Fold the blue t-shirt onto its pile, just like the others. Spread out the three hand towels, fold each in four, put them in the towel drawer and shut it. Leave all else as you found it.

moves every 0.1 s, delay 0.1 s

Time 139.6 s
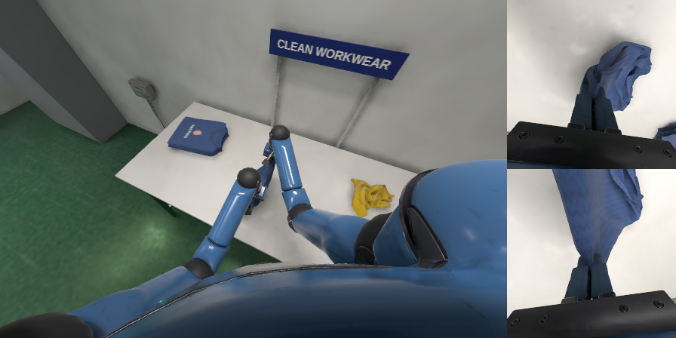C556 R523678379497599513408492538009e540640296 L503678333513598517408505538009e459644257 E485556

R510464509506500503500 L511464509500500496500
R511466508506500503500 L511466509501500496500
R512468508506500503500 L512469508500500496500
R514470509506500503500 L514471508496501494500
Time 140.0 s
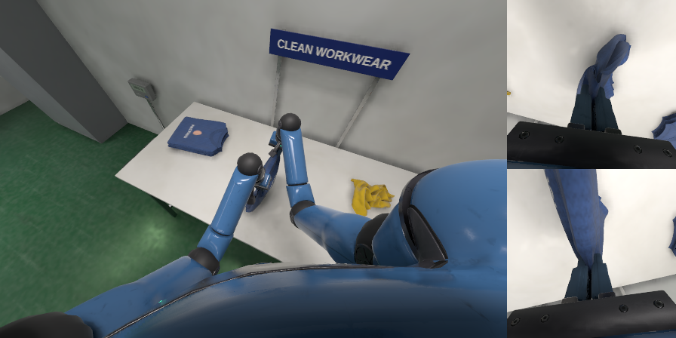C556 R528660383492597522408484536009e542639299 L509660337520596519409511539009e463640264 E485556

R516472510506500503500 L517472509493502492500
R520474511506500503500 L520473510492502491500
R522473512506500503500 L523473511491502490500
R525473512506500503500 L525473512491502490500
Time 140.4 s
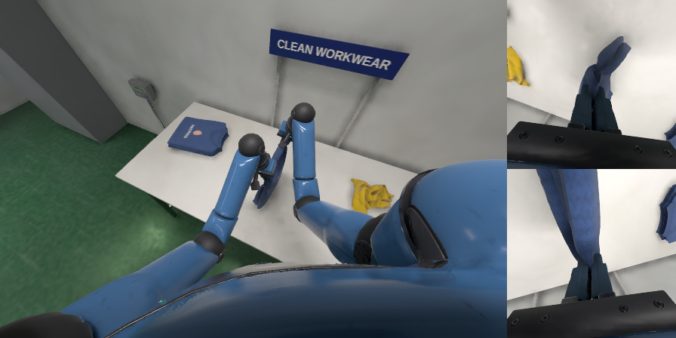C556 R536648388488594531409477534009e546637303 L516648341530595510411524539008e467634275 E485556

R527474511507500503500 L526473512491502490500
R528475511507500503500 L528475511491502490500
R528477510507500503500 L529477510491502490500
R528480510507500503500 L528479510491502490500
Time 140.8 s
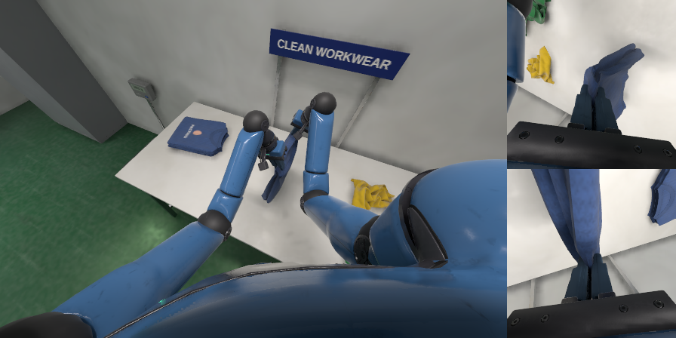C556 R547636393484590540410470532009e552634307 L528636347543590495417542537008e472623287 E485556

R528483510506500502500 L528482509492501491500
R530485510 L530485509495500492500
R533487508502501499500 L532488509498500494500
R536488507501501497500 L535489508500500495500
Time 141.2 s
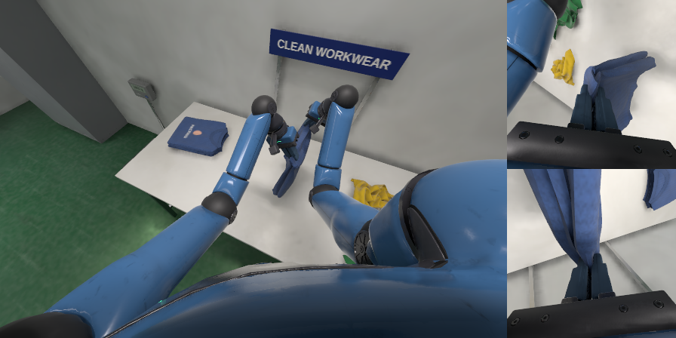C556 R560629397481587546411465529009e559631311 L541629351554583484424556533008e476613295 E485556

R538489507501501497500 L538489507501500495500
R538489507501501497500 L539490506501499495500
R537490507501501497500 L538491506500499495500
R533492506500501497500 L535493505500499495500
